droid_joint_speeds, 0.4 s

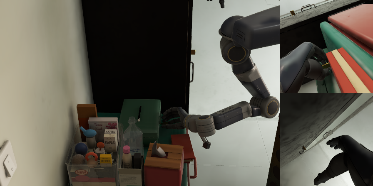R joints -6 111 -61 74 63 -115 70, 459 77 428, 0 0 -100, 100 0 0, 96, tips 15 -12 123, 21 106 124, 4 106 125, -13 107 122, -28 104 102. L joints 64 -26 39 110 84 -87 -166, 181 448 30, 55 73 -42, -78 62 5, 11, tips 14 -33 125, 21 -59 125, 4 -60 125, -12 -60 122, -27 -62 109. Torso joints 663. Camera -1004 970 984, 81 -28 -52, -35 -94 -4

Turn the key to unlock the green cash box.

[0.00, 0.00, 0.00, 0.00, 0.00, 0.00, 0.00, 0.00, 0.000, 0.000, 0.000, 0.000, 0.000, 0.000, 0.000, 0.000, 0.000, 0.000, 0.000, 0.000, 0.000, 0.000, 0.000, 0.00, -0.01, 0.02, 0.04, 0.01, -0.03, 0.02, 0.89, 0.000, 0.000, 0.000, 0.000, 0.000, 0.000, 0.000, 0.000, 0.000, 0.000, 0.000, 0.000, 0.000, 0.000, 0.000, 0.000]
